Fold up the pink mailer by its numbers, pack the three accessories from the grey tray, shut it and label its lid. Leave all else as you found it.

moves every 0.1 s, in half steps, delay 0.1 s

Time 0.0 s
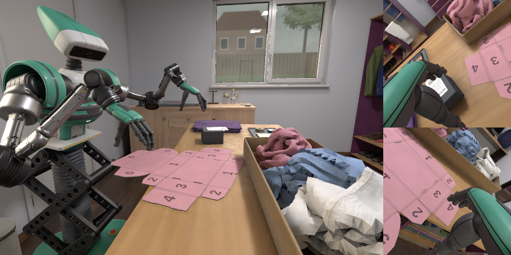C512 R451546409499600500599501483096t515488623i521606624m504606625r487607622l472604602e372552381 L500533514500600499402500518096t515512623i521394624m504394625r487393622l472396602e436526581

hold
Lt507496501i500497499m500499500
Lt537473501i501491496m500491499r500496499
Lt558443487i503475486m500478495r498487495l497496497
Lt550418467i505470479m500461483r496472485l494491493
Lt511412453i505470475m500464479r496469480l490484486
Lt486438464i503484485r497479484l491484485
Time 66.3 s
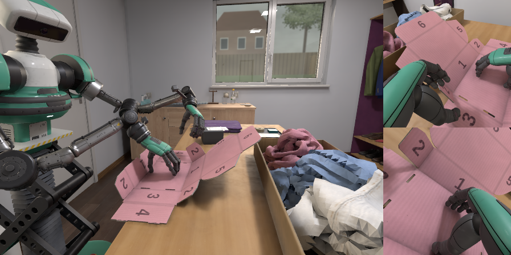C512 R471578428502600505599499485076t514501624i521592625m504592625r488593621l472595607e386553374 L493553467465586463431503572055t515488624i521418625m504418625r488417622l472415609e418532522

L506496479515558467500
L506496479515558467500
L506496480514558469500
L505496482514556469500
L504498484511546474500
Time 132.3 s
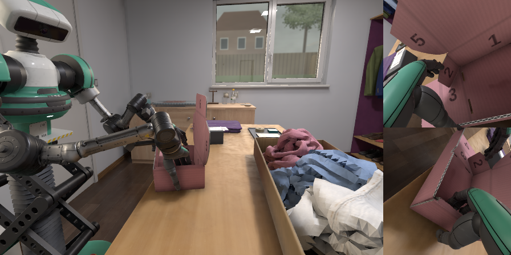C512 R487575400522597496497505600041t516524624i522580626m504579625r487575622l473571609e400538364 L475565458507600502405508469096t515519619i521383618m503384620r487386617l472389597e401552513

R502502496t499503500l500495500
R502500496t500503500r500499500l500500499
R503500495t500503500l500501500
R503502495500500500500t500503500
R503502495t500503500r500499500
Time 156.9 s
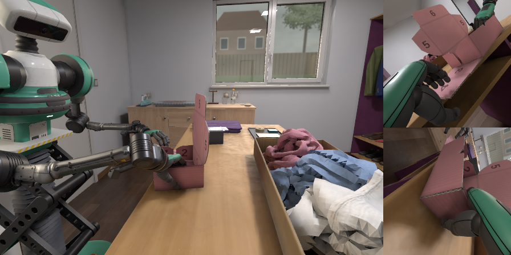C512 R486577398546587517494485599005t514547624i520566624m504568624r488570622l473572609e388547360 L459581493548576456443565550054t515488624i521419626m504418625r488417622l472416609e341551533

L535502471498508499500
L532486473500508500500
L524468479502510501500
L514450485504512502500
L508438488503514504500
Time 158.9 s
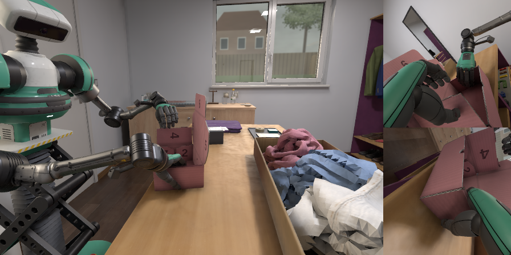C512 R486577398546587516494485599005t514547624i520566624m504568624r488570622l473572609e388547360 L472544452518582446473557578055t515488624i521419626m504418625r488417622l472416609e392545538

L512516459508498502500
L513520466507498504500
L507514486504498502500
L501500512500496500500t500496500
L494496542498494499500
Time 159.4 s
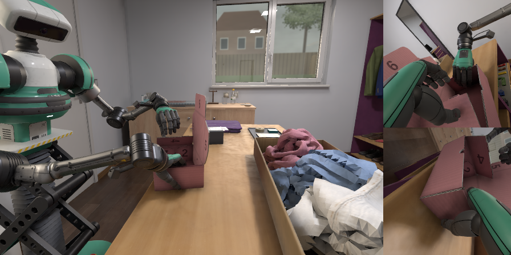C512 R486577398546587516494485599005t514547624i520566624m504568624r488570622l473572609e388547360 L473547443517586452470551580056t515489625i521419626m504418625r488417622l472416609e397545533

L490502567495492497500
L490516580493492496500
L490530585494492499500t501500499
L491538588494492499500
L491540588495492497500t501501500
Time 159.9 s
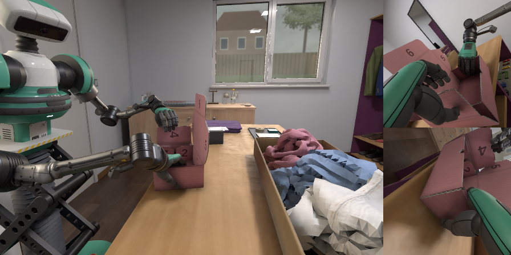C512 R486577398546587516494485599005t514547624i520566624m504568624r488570622l473572609e388547360 L471550461523583449466555576053t515486624i521419626m504418625r488417622l472416609e384544543

L494530587496492498500t500502500
L496512588498492499500
L497494589500492500500
L501478586502490501500
L503472573501492503500
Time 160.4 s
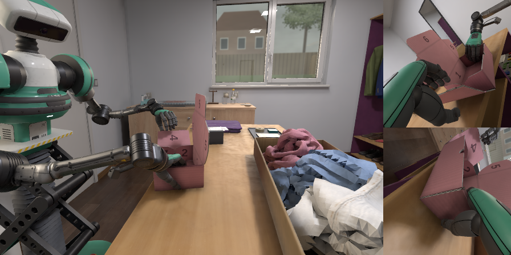C512 R486577398546587516494485599005t514547624i520566624m504568624r488570622l473572609e388547360 L468554487529581449460558571055t515488624i521419626m504418625r488417622l472416609e369543548

L504478554501496503500e491482518
L504488531502498501500
hold
L504500502
hold
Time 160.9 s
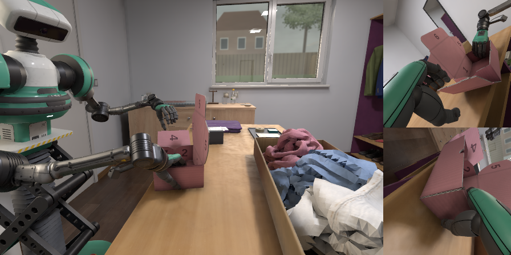C512 R486577398546587516494485599005t514547624i520566624m504568624r488570622l473572609e388547360 L469550497530582451457557570055t515488624i521419626m504418625r488417622l472416609e367539552

hold
L503508499
L504520497
L505536494
L506550492502500501500
L507558490
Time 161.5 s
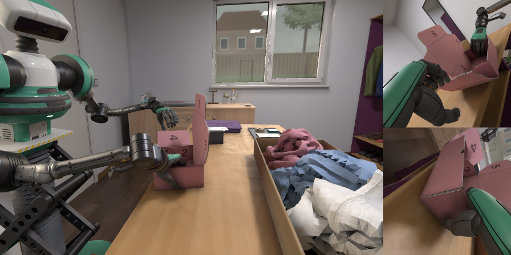C512 R486577398546587516494485599005t514547624i520566624m504568624r488570622l473572609e388547360 L469555496530582451457557570055t515488624i521419626m504418625r488417622l472416609e366541550

L508558488502500501500
L511540479500502500500
L512514463498504499500
L515488449496506498500
L516470438495510497500
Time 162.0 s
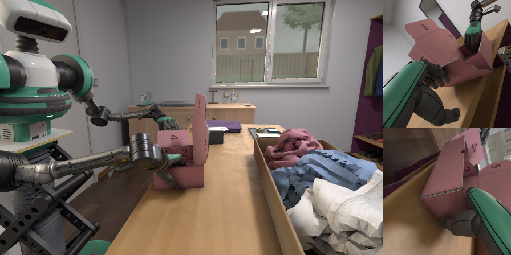C512 R486577398546587516494485599005t514547624i520566624m504568624r488570622l473572609e388547360 L471565491529582451458557571055t515488624i521419626m504418625r488417622l472416609e368545546

L518464435495510497500
L518468435495510497500
L517476437495512497500
L518486439495512497500e541506481
L517498441496512500500i500499500
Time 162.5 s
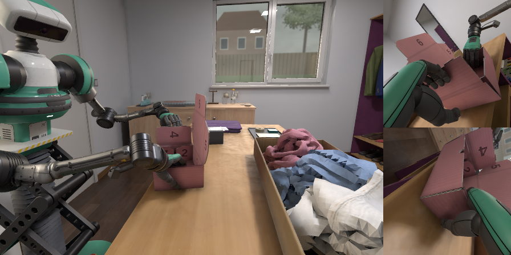C512 R486577398546587516494485599005t514547624i520566624m504568624r488570622l473572609e388547360 L475556472525578443468562572054t515488624i521419625m504419625r488417622l472416609e379547542

L516506443497510501500
L515514449504508500500i500498500
L513522457511508501500
L512528463524508501500i500497500
L513530471538506499500i500496500
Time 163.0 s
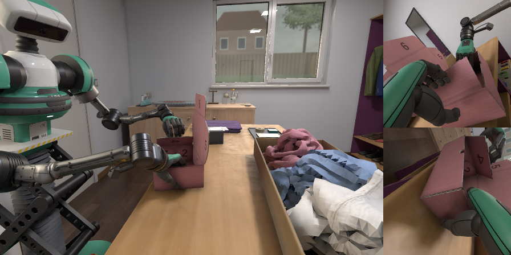C512 R486577398546587516494485599005t514547624i520566624m504568624r488570622l473572609e388547360 L478559458520581445475558577054t515488624i521420625m504419625r488417622l472416609e389548536

L513528480547506495500
L514528487551504488500
L515530492550500481500
L515532497547498475500i500501500
L517532502542498470500i500502500
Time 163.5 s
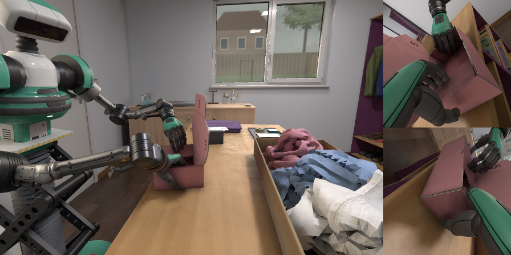C512 R486577398546587516494485599005t514547624i520566624m504568624r488570622l473572609e388547360 L481567455528595484482522596056t515488624i521416625m504418625r488417622l472416609e400541536

L521534506540498466500
L520530508532498472500i500503500
L514522507522498480500i500504500
L511514505514500487500
Li500504500
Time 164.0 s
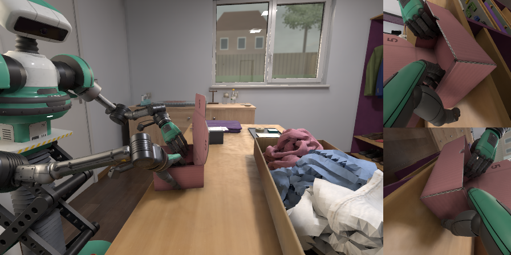C512 R486577398546587516494485599005t514547624i520566624m504568624r488570622l473572609e388547360 L485573457551585510483498599056t515488624i521417625m504418625r488417622l472416609e401541535

Li500504500
hold
Lt500499500i500503500l500502500
L504504502499498506500t500495500i500501500m500505500r500505500l500507500
L501506503499498515500
L500510504498500521500t500495500i500501500m500505500r500505500l500507500
L498510504497500523500t500496500i500501500m500499500r500505500l500507500
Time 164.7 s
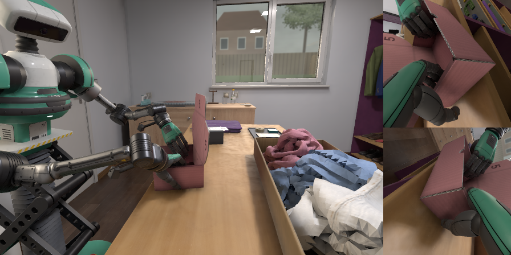C512 R486577398546587516494485599005t514547624i520566624m504568624r488570622l473572609e388547360 L485574458548587511483496598050t515484624i521417625m504421625r488421622l472421609e402541534

L498510504498498521500m500499500r500505500l501507500
L498510504498498521500t500497500r500505500l501506500
L500510504497500523500t500497500r500501500l500505500
L500510504499500524500r500500499l500505500
L500508504500498518500t500497500l500502500
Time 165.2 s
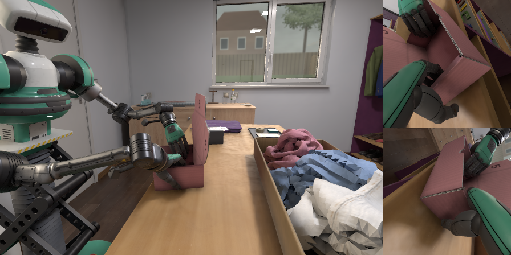C512 R486577398546587516494485599005t514547624i520566624m504568624r488570622l473572609e388547360 L484576458529595509484496599046t515480624i521418625m504421625r487425622l473431609e406540532

L500510504t500497500r500501500l500499500
L503508508r500500501
L503508508t500497500
L503508508m501500500
L503508508r501501500l501501500
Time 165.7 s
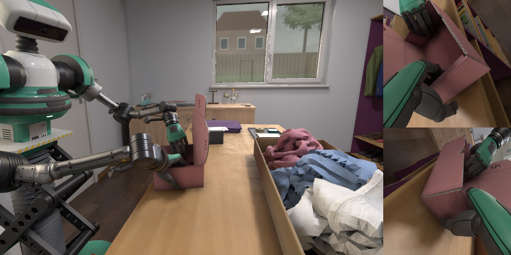C512 R486577398546587516494485599005t514547624i520566624m504568624r488570622l473572609e388547360 L483577459522597509484495599043t515476624i521418625m504419625r487422622l472429609e407539530

L503508508t499498500l501501500
L502508510i500501500m500501500
Li500501500m499500500r500501499l500501500
L502508510t500498500i500501500m500501500l500501500
L502508510i500501500m500501500r500501500l500501500
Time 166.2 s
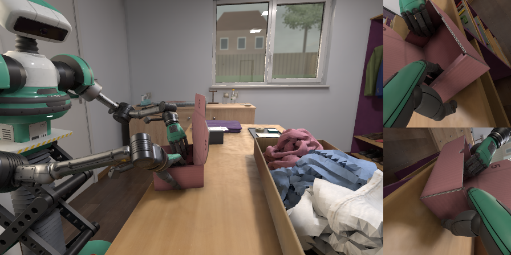C512 R486577398546587516494485599005t514547624i520566624m504568624r488570622l473572609e388547360 L483577459522597508484495599042t515473624i521416625m504417625r488420622l472427609e407539531

L502508510i500501500m501500500r500501500l500501500
Lt500499500i500501500r500501500
L503508508i500501500r500501500
Lt500499500m500501500r500501500
Li500501500m500501500r500501500l500502500
Lm500501500r500501500
Lt500499500m500501500
Li500503500r500501500l500493500
Lt501490497i500509500m500504499r500502500
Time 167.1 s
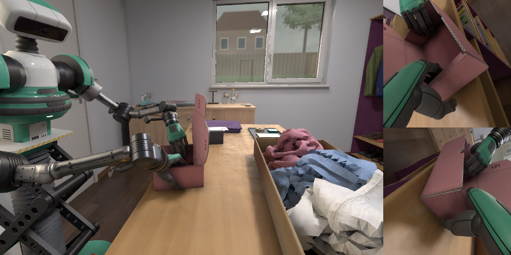C512 R486577398546587516494485599005t514547624i520566624m504568624r488570622l473572609e388547360 L483577460522597508484495599041t515470624i521414625m504415625r487418622l472425609e407539531

Lt502480493i499515499m500508499r500503500
Lt503475490i499518499m500510499r500504500
L504504506496500500500t502483492m500508499r500504499
L504500505485500499500t501487494i500518498m500509499r500505499l500503501
L504498505479498496500
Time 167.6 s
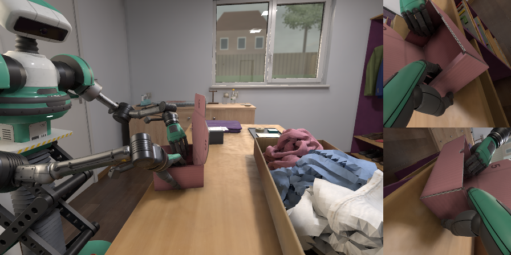C512 R486577398546587517494485599005t514547624i520566624m504568624r488570622l473573609e388547360 L483577460522597508484496599024t517456620i521417625m504418625r487419622l472418609e406539532

L503498504479498496500
L503498504486500497500t502486494m500507499r501504500
L504498502492500498500t502486494i499513498m500507499l500499500
Lt502486494r500504500
R499528502497500496500 Lt502486494i499513497m500507498
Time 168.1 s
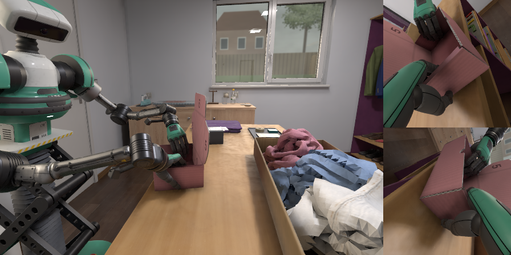C512 R486577398546587517493484599005t515547624i520566624m504568624r488570622l473572609e388547360 L483576461524597492483512598016t516454619i521424625m504423625r488423621l472421610e402541534

Lt502486494r500504500
Lt502485494
Lt502485493r500504499
L502502496502500501500r500504499
L502502496508500502500t502485492i500511498m500505499
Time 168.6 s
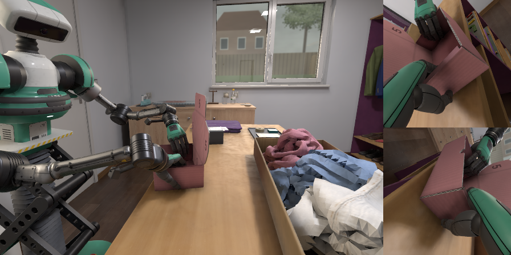C512 R486577398546587517493484599005t515547624i520566624m504568624r488570622l473572609e388547360 L483576461524597492483512598011t516452620i521427624m504426624r487426622l472420610e402541534

L502504496514500503500i500510498
L503502495519500503500
L503502495521500504500t502484492
L502502496514500503500
Li500511498
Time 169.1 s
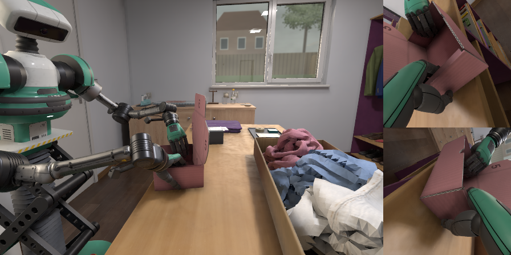C512 R486577398546587517493485599005t515547624i520566624m504568624r488570622l473572609e388547360 L483576461522597505484499599010t517453620i521428625m504427624r487427621l472420610e406539532

Lt502483491
L503502499r500502500
L503502499500500500500
L503502499492500498500i499511498
L502502501485500499500t501482491
L503502504480500499500m501504500r500502500
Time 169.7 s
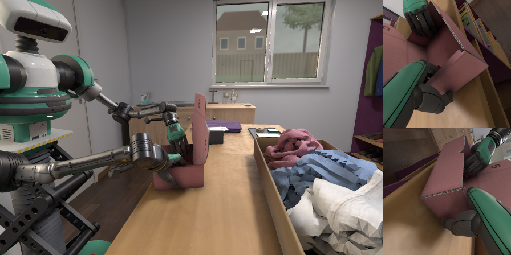C512 R486577398546587517493485599005t515547624i520566624m504568624r488570622l473572609e388547360 L483577461522597503484501599010t517453620i521429625m504428624r487428621l472420610e406539532

L504502502481500497500r500503500
L503502499487500498500m500505499
Li500510498m500505499r501504499
Lt502484492
Lt502484492r500504499
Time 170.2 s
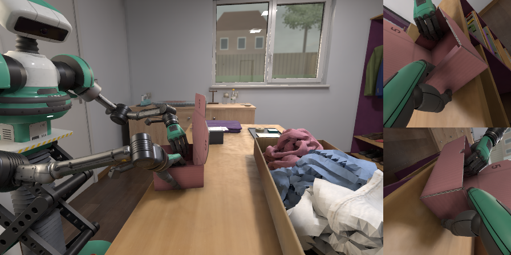C512 R486577398546587517493485599005t515547624i520566624m504568624r488570622l473572609e388547360 L483577461524597492484512598005t516450619i521432625m504430624r487429621l472420610e402541535

Lt502486493i500508498r500503500l500499500
L501510498t501491496i500505499m500502500r500502500
L502520501t501494497i500503499m500501500
L500524500502500492500t501496499i500502500l500498500
L498528499503500481500t501498500i500502500m500501500
L498526499505500478500t501497499i500501500m500500499
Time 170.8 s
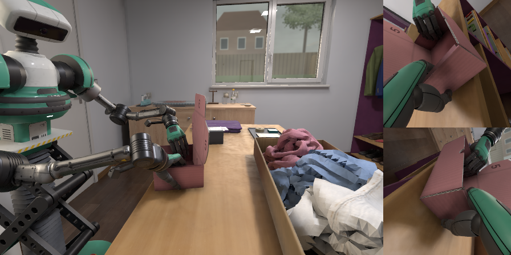C512 R486577398546587516494485599005t515547624i520566624m504568624r488570622l473572609e388547360 L483578462527596492484512598006t515451620i521431625m504430625r487429622l472419610e400542535

L500532500507498477500l500498500
L502536501507498477500t501497499i500502500m500501500
L501540503506500479500
L501542503506500488500t501497499l500499500
L501546503l500499500
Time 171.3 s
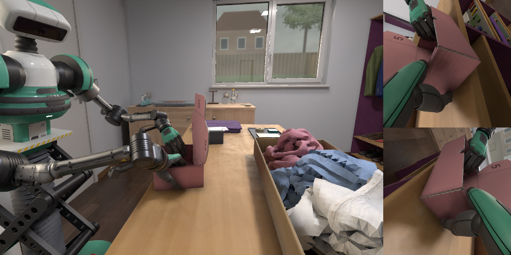C512 R486577398546587516494485599005t514547624i520566624m504568624r488570622l473572609e388547360 L483579461546588493486515598007t515453621i520432624m504430624r488430622l472416610e393543539

hold
Ll500499500
L501548503l500499500
Lt500497499
L500548504510502498500l500499500
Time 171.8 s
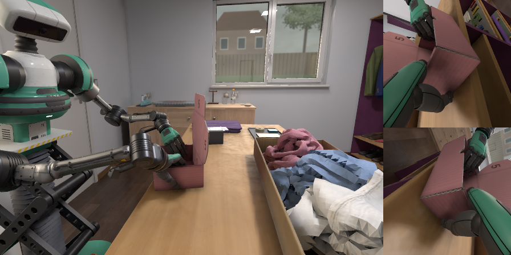C512 R486577398546587516494485599005t514547624i520566624m504568624r488570622l473572609e388547360 L483579461549587493486516598008t516454622i520433624m504431625r488430621l472414610e393544539

hold
hold
R497524501500498496500t504527486m500497499 L498540504t501494498r500502500l500499500
R496522498t504526487i501493498r500496499 L497532505t502487494i501505499m500503499
R495520497502496496500t504524488i501494498m500498499 L495526504t502486494i501506499r500503499
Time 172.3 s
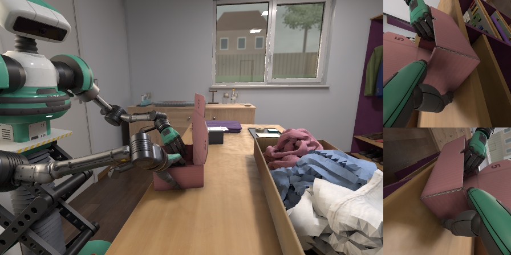C512 R486577398546587517494485599005t514547624i520566624m504568624r488570622l473572609e388547360 L483579461548587493486516598008t515454622i520433624m504431625r488430622l472413610e393543539

R493518496t503523489i501495499 L495518504i501507499l500499500
R492516498500500496500 L502518505506504496500
R488516501501506494500t503522490m500498500 L508518506505510496500
R487516504503512495500 L520518510505514496500l500499500
R487516507502516496500i500496499 L532518512505518498500t501487494m500503499r500502500
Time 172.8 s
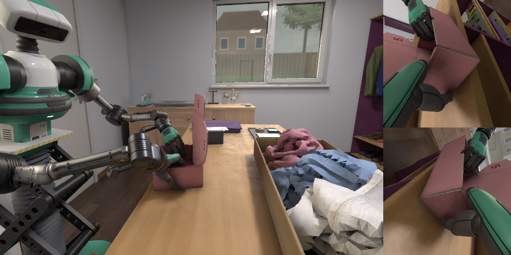C512 R485577398547587516495485599005t515547624i521565624m504568624r488570622l473572609e386548360 L483578461548587493489514598006t516453621i520433624m504432624r488431621l472412610e394543539

R488516510502518496500 L538518513504520497500
R490516511501518494500 L540518514502522496500
R489516512501520494500 L541518512501522498500
R489514512500520496500 L541518512503520499500
R491514513500520496500t503522490r500497499 L539518511501520498500
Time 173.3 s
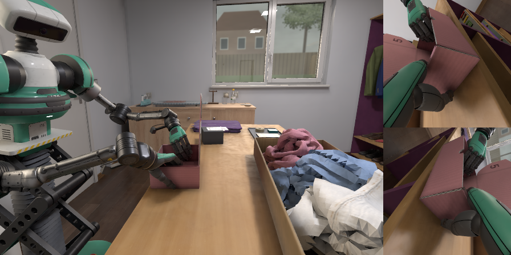C512 R482577400549587508513484598005t515546624i521565624m504568624r488570622l473573609e379552360 L491578462547587485507513599006t517452621i521433624m504432624r488431622l472411609e402541535

R490514515501518494500 L537518510501520498500
R492514512501514494500t503521490 L531518509501516498500
R495514509500510496500 L523516507501512498500
Lt499487494r500503499
Rm500498499l499498500
